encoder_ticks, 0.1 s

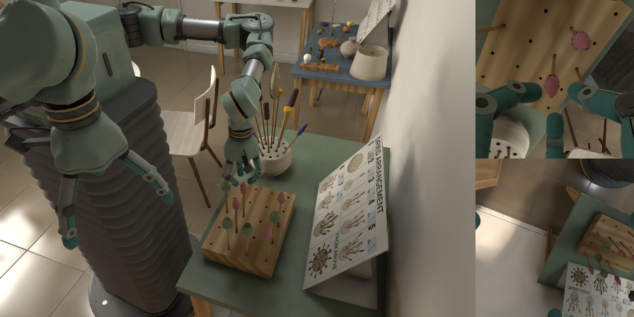R joints 118 53 -92 107 -115 131 100, 431 -283 497, 0 0 -100, 0 100 0, 142, tips 0 -82 147, 71 41 147, -71 41 147. L joints 88 25 -102 104 -123 93 -61, 465 80 228, 0 0 -100, -39 -92 0, 29, tips 0 23 147, 19 -11 146, -20 -11 147. Torso joints 481. Base. Camera 761 -485 862, -36 66 -66, 89 45 -4
3389,2651,998,3270,739,3533,3181,142,0,-82,147,71,41,147,-71,41,147,3047,2332,887,3234,648,3103,1357,29,0,23,147,19,-11,146,-20,-11,147,481,0,0,2048

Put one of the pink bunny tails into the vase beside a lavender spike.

3389,2651,998,3270,739,3533,3181,142,0,-82,147,71,41,147,-71,41,147,3010,2327,868,3215,617,3074,1366,23,0,20,147,17,-10,147,-18,-10,147,481,0,0,2048
